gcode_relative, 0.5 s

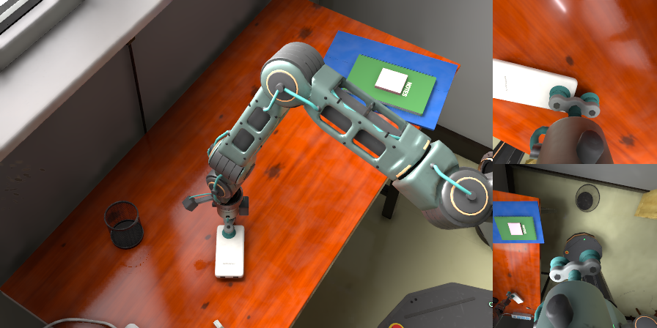R 459 -239 414, 0 0 -100, -42 -91 -1, 40. L 351 597 25, -1 0 -100, 96 -28 -1, 0. Camera -454 756 1414, 56 -14 -81, -26 -96 -1

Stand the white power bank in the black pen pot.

T2 G91 G1 X3.0 Y16.9 Z56.0 A3.3 B-14.6 C8.3 S0.0
